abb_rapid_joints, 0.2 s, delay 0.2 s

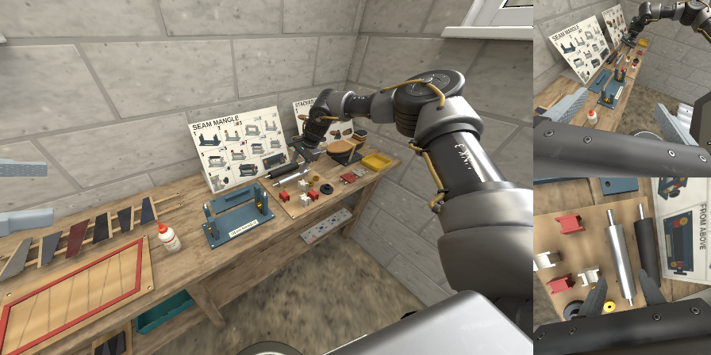R joints 110 32 -129 72 -53 23 -150, 679 -332 925, 21 15 -97, 94 25 24, 50. L joints 168 73 -126 142 -34 23 -56, 375 212 1217, 42 -75 -51, -88 -47 -3, 110. Torso joints 672. Base. Head -17 40. Camera 131 -24 1378, 73 -22 -65, -29 -96 0
T_ROB_R: MoveAbsJ [110.5,31.8,-128.7,71.8,-52.6,23.1,-150.1], vmax, fine, tool0;
T_ROB_R: g_MoveTo 50.4;
T_ROB_L: MoveAbsJ [167.6,72.7,-126.5,141.6,-33.8,22.7,-55.8], vmax, fine, tool0;
T_ROB_L: g_MoveTo 110.0;
Set_torso [672.5];
Set_base [0.0,0.0,0.0];
Set_head [-17.0,40.2];

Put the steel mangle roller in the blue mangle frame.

T_ROB_R: MoveAbsJ [106.7,30.6,-128.7,69.5,-50.2,21.9,-150.2], vmax, fine, tool0;
T_ROB_L: MoveAbsJ [167.5,72.6,-126.5,141.5,-33.8,22.7,-55.8], vmax, fine, tool0;
Set_head [-17.1,40.4];
